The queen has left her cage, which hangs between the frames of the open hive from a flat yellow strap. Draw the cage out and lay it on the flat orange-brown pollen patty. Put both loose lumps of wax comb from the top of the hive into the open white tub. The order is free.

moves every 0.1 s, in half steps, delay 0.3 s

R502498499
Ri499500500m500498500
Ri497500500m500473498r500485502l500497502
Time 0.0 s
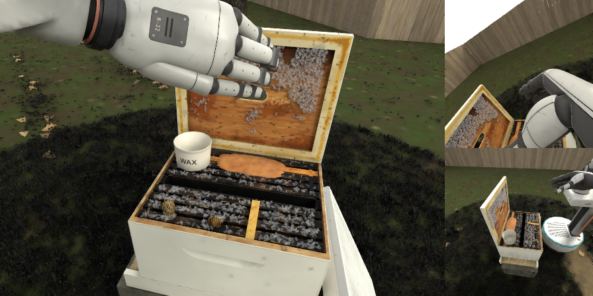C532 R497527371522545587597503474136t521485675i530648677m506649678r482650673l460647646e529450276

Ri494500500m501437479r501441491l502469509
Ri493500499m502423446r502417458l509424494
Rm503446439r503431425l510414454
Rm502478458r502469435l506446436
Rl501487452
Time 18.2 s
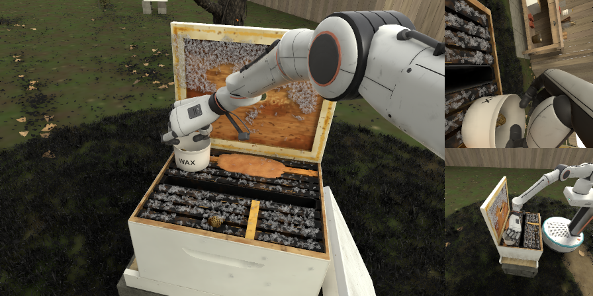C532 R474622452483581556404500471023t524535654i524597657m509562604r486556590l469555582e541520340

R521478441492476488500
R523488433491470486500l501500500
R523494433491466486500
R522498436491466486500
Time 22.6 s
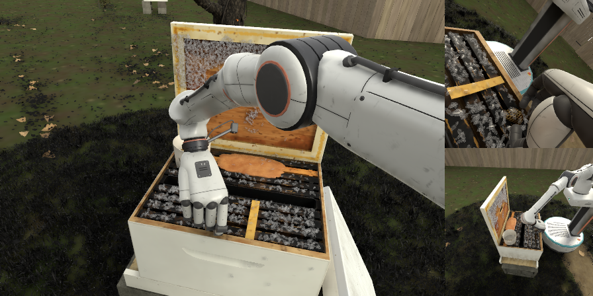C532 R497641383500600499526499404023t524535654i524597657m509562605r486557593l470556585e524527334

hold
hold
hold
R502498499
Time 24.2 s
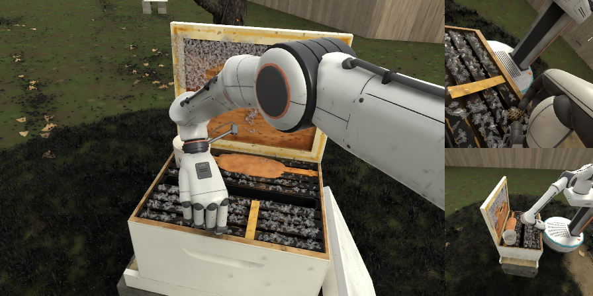C532 R497642383500600499526499404012t525542655i525589657m509562605r486557593l470556585e524527334

Rt500500499i500498499l500500499
Rt500502498i500497497m500500497r500501497l500500497
Rt500505497i501495496m500500495r500500496l501500496
R502496499i501495498r500500496l501501496
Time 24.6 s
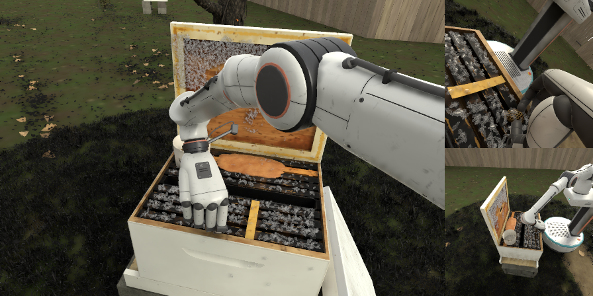C532 R497642383500600499526499404009t525543655i525586657m509562605r486557593l470556585e524527334

R502490499t501506499i501495499m500500495r500500496l501501496
R501482497t501506499m500500496r500500496l501501496
R501476497i501494498m500500496r500501496
R501468497t501506498m500500496r499501496l500501497
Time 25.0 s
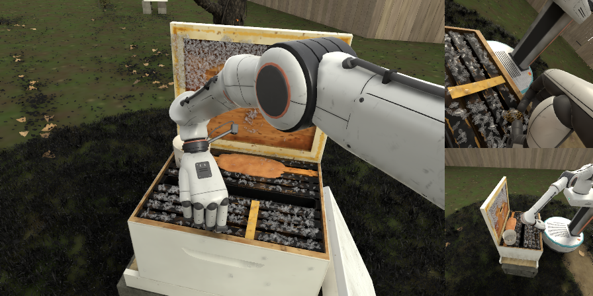C532 R497641384500600499526499404008t524544654i526585656m509562599r486557588l470556580e524526334

R501460497i501494497m500500496r499501496l500501497
R501460497t500505499i500495499m500500496r499501496l500501497
R501464497i500497500m500501496r500501497l500501497
R501474497t499501502i500499503m499500513r500499512l500497510
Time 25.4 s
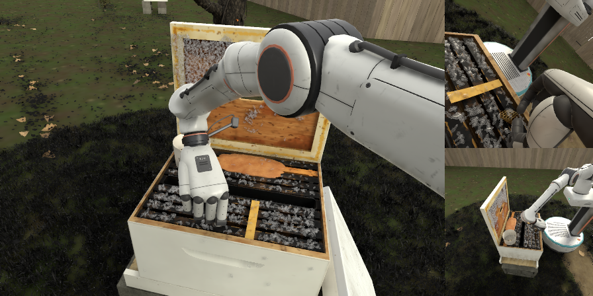C532 R497635384500600500526500404000t525550653i526579654m509562594r486558583l470558575e525520333

R501488497500500500500t499502502i500498502
Rt499503502i500497502
Rt500505500
Rt500497500i499507500
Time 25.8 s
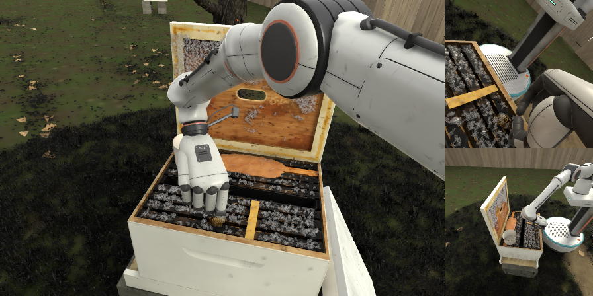C532 R496629384500600500527500404000t525552654i526577657m509561602r486557591l469555582e525516333

R504502498500504500500t500490500i498513499
R505508502500508500500t500484501i498516499
R505510502500508500500t500485502i498515500
R505508502500508500500
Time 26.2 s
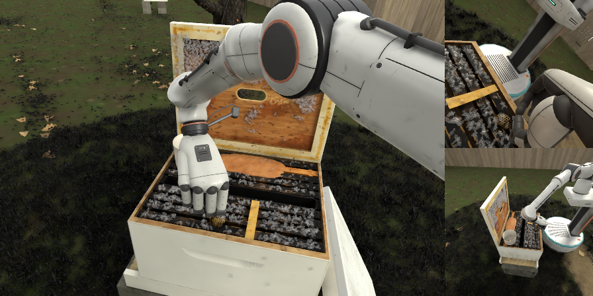C532 R497630384500600500526500403000t524551655i526582657m508562605r486557594l469555584e525516333

R505508502501508502500t499496500
R505508502503508501500t500499499
R504508500502506499500t500500498
R503506501t500500499
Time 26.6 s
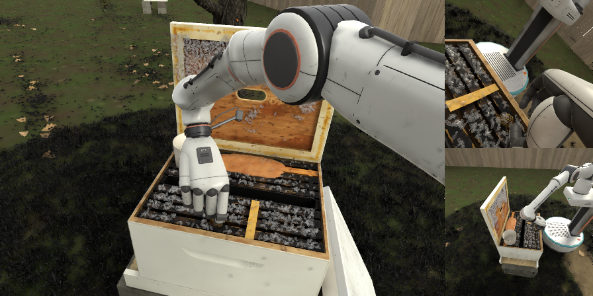C532 R497632384500600500519500402022t524536656i524597657m508562605r486557594l469555584e526519334

R500508500
R501510497
R501510497
R502508499
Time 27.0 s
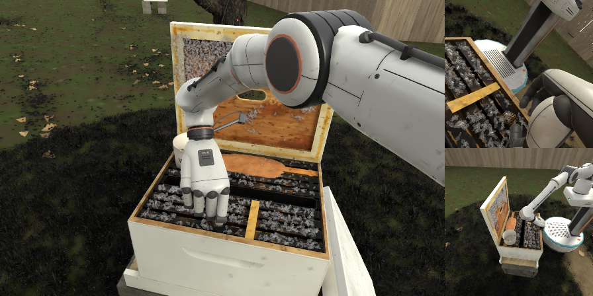C532 R498634385500600500517500401022t524536655i524597657m508562605r486557594l469555584e527520335

R502508499
R501510497
R501510497
R501510497
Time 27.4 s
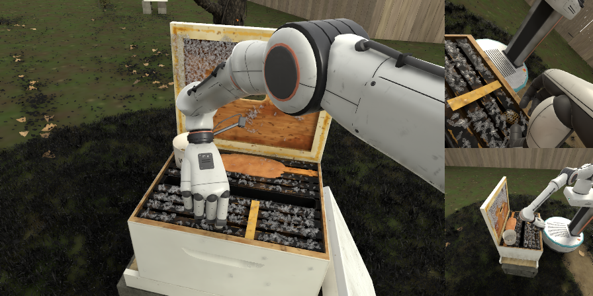C532 R498637385500600500517500401022t524536655i524597657m508562605r486557594l469555584e527523335

R502508499
R502508499
R499508498
R501510497
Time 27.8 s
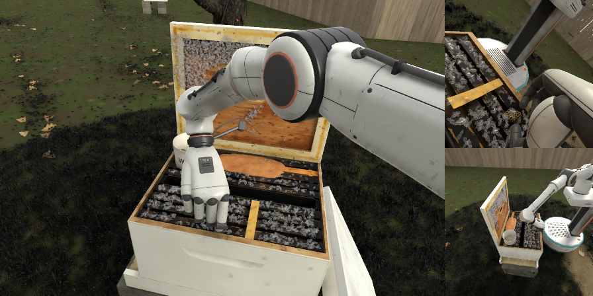C532 R498640385500600500517500401022t524536655i524597657m508562605r486557594l469555584e527525335

R501510497
R502508499
R500508500
R501498497
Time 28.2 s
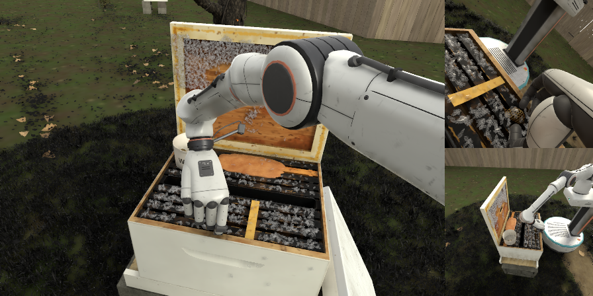C532 R498642385500600500517500401022t524536655i524597657m508562605r486557594l469555584e527527335

hold
hold
hold
hold
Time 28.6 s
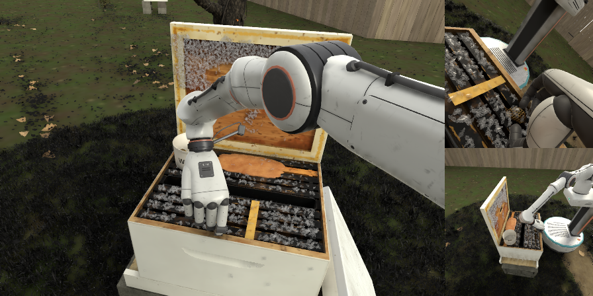C532 R498642385500600500517500401022t524536655i524597656m508562605r486557594l469555584e527528335

hold
R500498500t500501500i500499500
R501496502t500503499i500497499m500500499r500500499l501501499
R501498502t501505498i501495498m501499495r500500496l501501496
R502504499t501506498i501494498l501501496
R501508497t500499501i500500501m500500502r500500501l500500502
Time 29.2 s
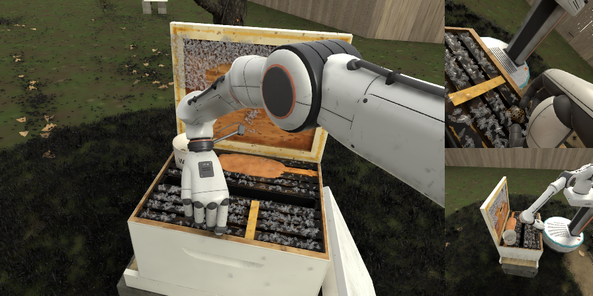C532 R498642385500600500517500401021t524537654i524596656m508562605r486557594l469555584e527528335

R501508497t500498501i500501501l500499503
R501498497i499503502l500500503
Ri499503502r500500501l500500501
Rt500500501
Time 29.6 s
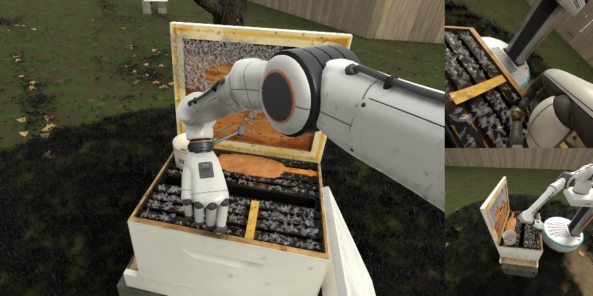C532 R498643385500600500517500401016t524539654i525592655m509561604r486557593l470556584e527530335

hold
Ri499503501
hold
R499500498t500504500i500498501
Rt500506500i500496501
R499500498501502502500
Ri501495500
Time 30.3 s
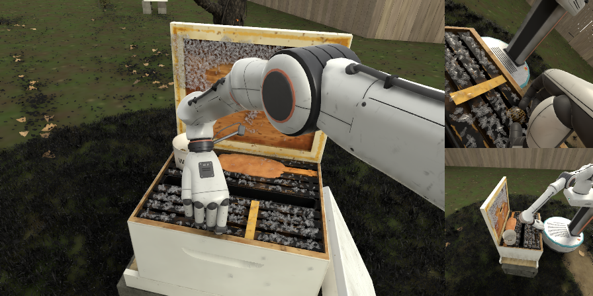C532 R498643385500600500517500401017t524539655i524594656m509562605r486557594l469556585e527529335

Rt500502500i501495500
Rt500497499i500499499
Rt500499499i500498499m500500499r500500499l501500499
Rt500503498i500496498m500500496r500500496l501501496
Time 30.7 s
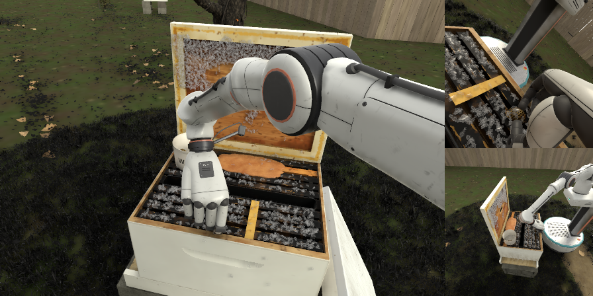C532 R498643385500600500516500401010t524544655i525590657m509561605r486557594l469556585e527529335

R502498499t501506498i501494498m500500495
R502494499i501494498m500500495r500500496l501501496
R502488499m500500495r500500496l501501497
R501480497m500500496r500500496l501501497
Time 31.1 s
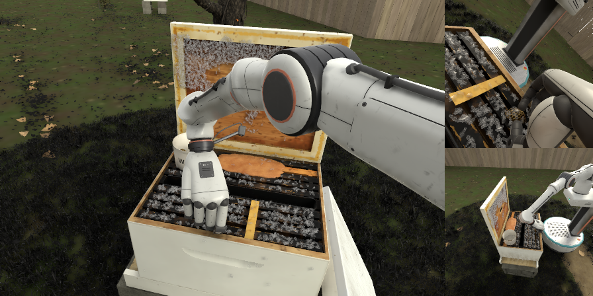C532 R498643385500600500516500401010t524544654i525588656m509562603r486557591l470556582e527529335

R501474497t500505499i501495499m500500496r500501496l500501497
R499466498m500500496r500501496l500500497
R501462497i501494498m500500496r500501496l500501497
R501458497t501506498m500500496r499501496l500501497
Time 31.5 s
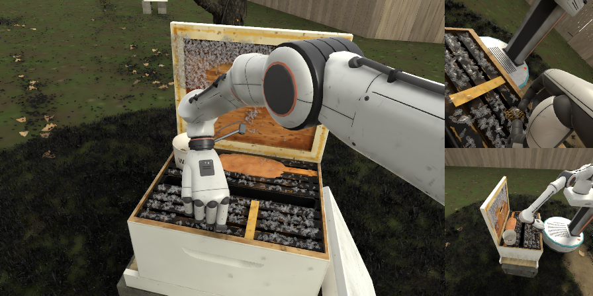C532 R498640385499600500516500401008t525545654i525587656m509562597r486557587l470557578e527525335

R501462497
R501476497m500502498r499502498l500501498
hold
hold
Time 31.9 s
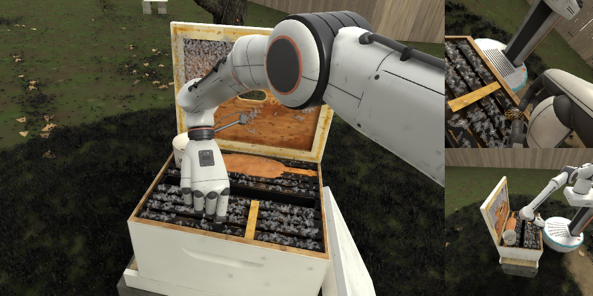C532 R498632385499600501516501401008t524545654i525587656m509562591r486558582l469559574e527518334

Rm500501499r500502499
R502496499
R499490507503506501500
R495482518506512504500
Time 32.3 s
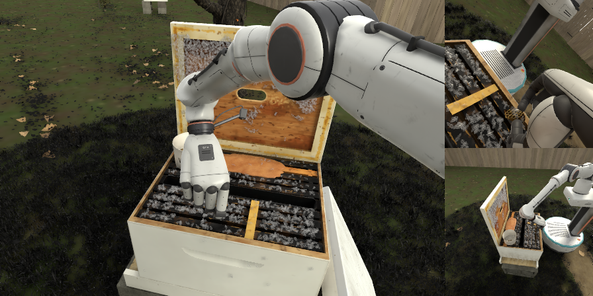C532 R498631385500600500516500401009t524545654i525587656m509564590r485560580l469560573e527517334

R491472527510520506500
R490466534511528508500
R489462537511532510500
R489466537511532510500
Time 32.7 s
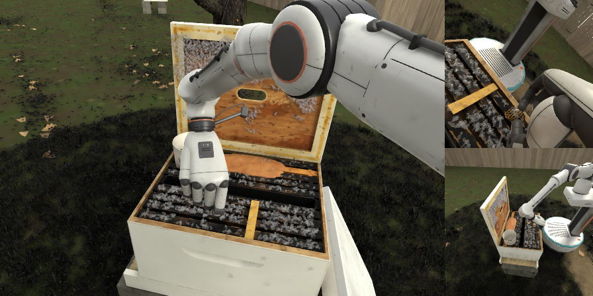C532 R497628388498600503510503401009t524545654i525587656m509564589r486561580l469560572e529515335

R489466537513532509500
R489468537511534510500
R486470536510534511500
R486472536510532511500
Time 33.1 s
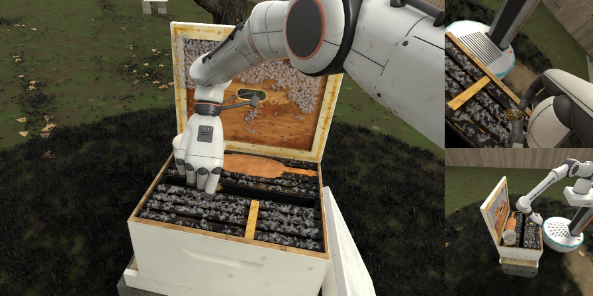C532 R493621397494599513485512402009t525545654i525587656m509564589r486561580l469560572e533508335

R489474537509532509500
R487474537509534509500
R488480539509534509500
R487482542510534511500
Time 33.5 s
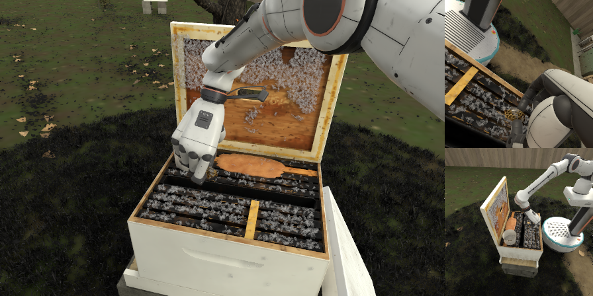C532 R490615406491597522460516410009t525545654i525587656m509564589r486561580l469560572e537503335

R485488543510532511500
R484492541507532510500
R483496544507534510500
R484498545508534512500
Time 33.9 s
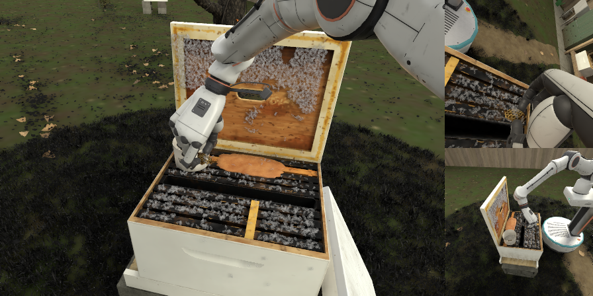C532 R487611416492595529436518425009t525545654i525587656m509564589r486561580l469560572e539500335

R484502545508532512500
R485504547508532512500
R481504549508534512500
R480506552508534512500
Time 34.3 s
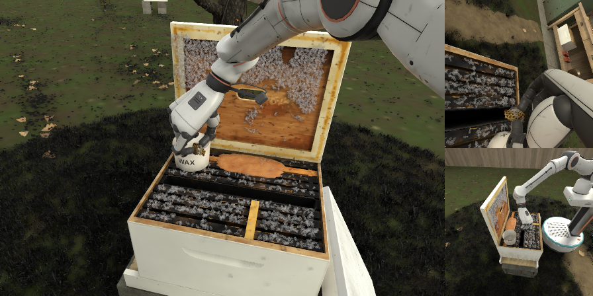C532 R483611426493594535418515444009t525545654i525587656m509564589r486561580l469560572e540502336

R481508553508532512500
R480512556509532514500
R479516557509532514500
R479522552509528514500
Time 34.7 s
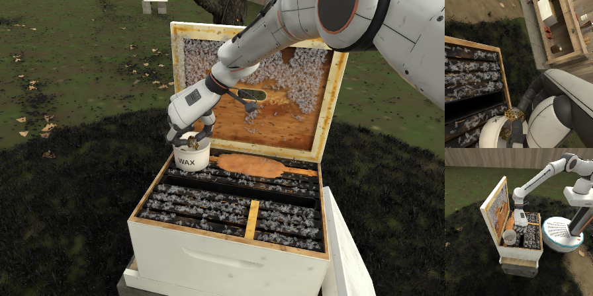C532 R479612438496592540406509467009t525545654i525587656m509564589r486561580l469560572e540507337

R483526539509518509500
R490528525509508505500
R494526512506502504500
R499524503
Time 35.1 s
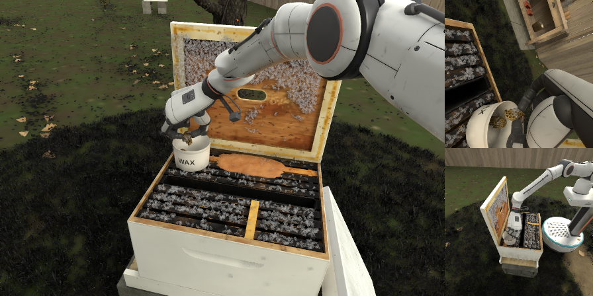C532 R475616450497590544401502490009t525545654i525587656m509564589r486561580l469560572e538517339

hold
R501502497
hold
hold
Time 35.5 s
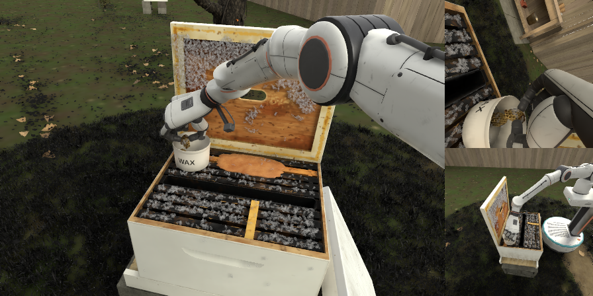C532 R474622453496589546400500492009t525545654i525587656m509564589r486561580l469560572e538522339

Rt501504499i501495498
Rt500501500i500499500
Rt500499500i500501500
Rt500498500i500502500
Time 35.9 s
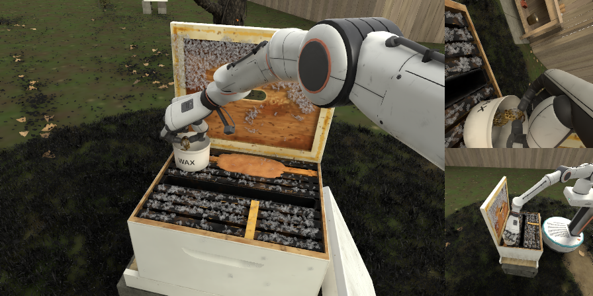C532 R474622453496588547400500491009t525545654i525587656m509564589r486561580l469560572e538522339

Rt500497500i500503500
Rt500494500i499507500m500498506r500500504l500500503
Rt500496500m500499508r500499506l501497507
Rm500500508r500495507l500498504
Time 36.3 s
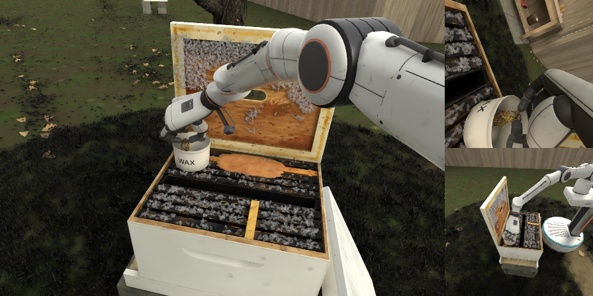C532 R474622453496588547400500491011t525543655i525588657m509564589r486561580l469560572e538522339

Rm500500509r500497507l501497507
Rm500499507r500501505l501499506
R503492496m500499506r500501505l501499505
R505478493r500500503
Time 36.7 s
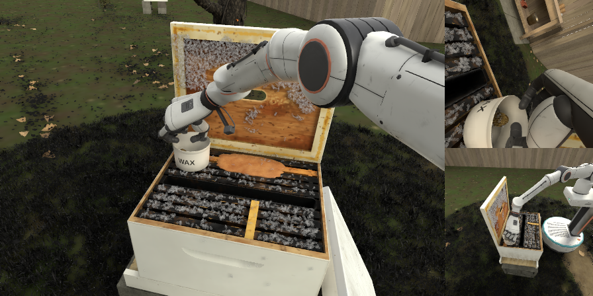C532 R474622453496588547400500491019t525539655i524594656m509563598r486558587l469557578e538522339

R512464483497502499500t499498500i499502500l500500501
R527466460490502498500r500499501
R546476438483504497500i500501500r500499501
R557488424479506499500
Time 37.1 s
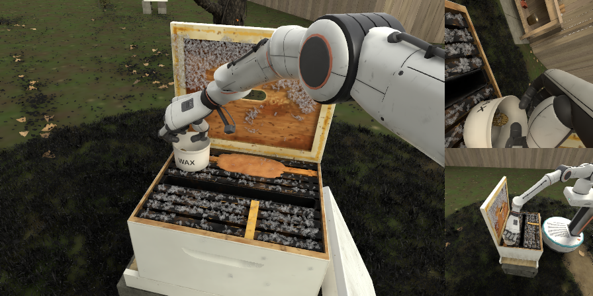C532 R474620452496588547400500492018t525539655i524595657m509562605r486558593l470556584e539516339

R558494419480506501500
R561500415480508501500
R561498415480510501500
R559500416482510500500
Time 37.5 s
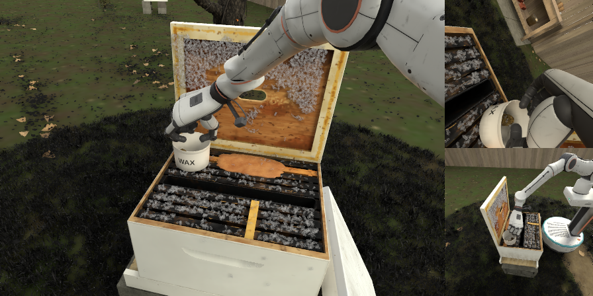C532 R484616439498593537400500495021t524537655i524596657m509562605r486557594l469556584e543498335

R559502416483508502500
R559512416483510502500
R560522418483512502500
R557534421482512500500
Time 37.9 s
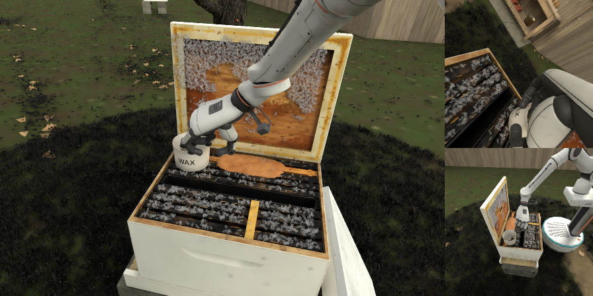C532 R497616421499597526400499503021t524537655i524596657m509562605r486557594l469556584e549484330

R555542425482512500500
R550546429483512502500
R549546432485510501500
R543542442487510500500
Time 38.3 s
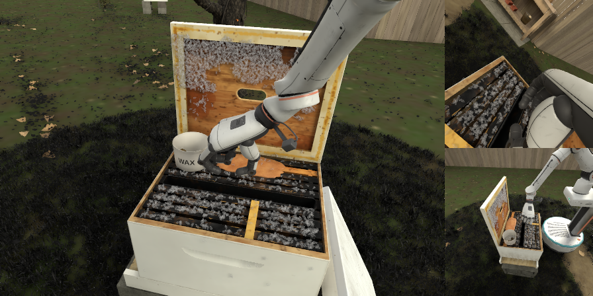C532 R510622403500599514401498512021t524537655i524596657m509562605r486557594l469556584e555479328

R535536452488508499500
R526526465490506498500
R516514477
R507504488497502499500
